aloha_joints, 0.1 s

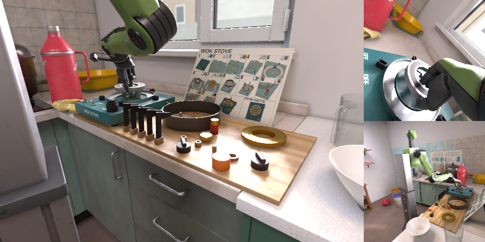R joints -6 34 95 -54 42, 471 -436 920, 9 -17 -98, 86 -48 17, 33, tips 15 23 124, 23 70 125, 6 71 125, -10 41 66. Torso joints 867. Base. Camera -389 -131 1097, 78 -52 -35, -56 -83 -2
[-0.097, 0.601, 1.656, -0.939, 0.737, 0.34, 0.015, 0.023, 0.124, 0.023, 0.070, 0.125, 0.006, 0.071, 0.125, -0.010, 0.041, 0.066, 0.867, 0.000, 0.000, 0.000]

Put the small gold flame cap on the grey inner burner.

[-0.093, 0.610, 1.687, -0.990, 0.746, 0.40, 0.015, 0.019, 0.124, 0.023, 0.075, 0.125, 0.006, 0.075, 0.125, -0.010, 0.041, 0.066, 0.867, 0.000, 0.000, 0.000]
